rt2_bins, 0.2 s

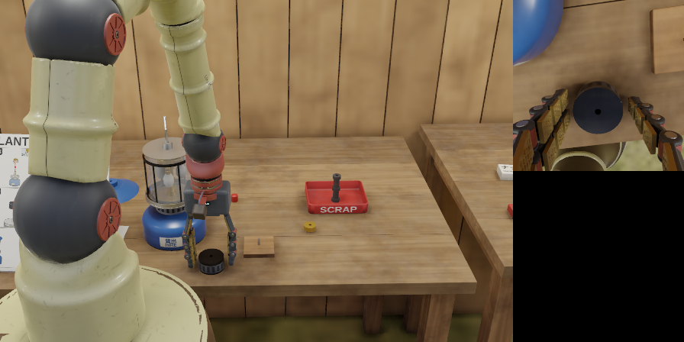R 467 -119 30, 0 0 -100, -4 -100 0, 71. Base. Camera -600 -268 825, 88 4 -48, 4 -100 -1

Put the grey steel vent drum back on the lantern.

0 128 128 128 128 128 128 166 128 128 128
